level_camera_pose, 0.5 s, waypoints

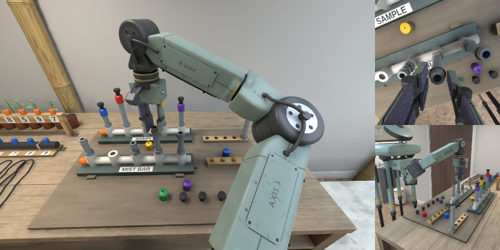R -105 286 398, 0 100 0, 94 0 -34, 29. Base. Head 0 35. Camera 489, 0 58 81, 100 0 0
R474572350500600500594500466029 B500500500 E500500

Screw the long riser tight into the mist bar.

R474572350500600500586500552015 E501500
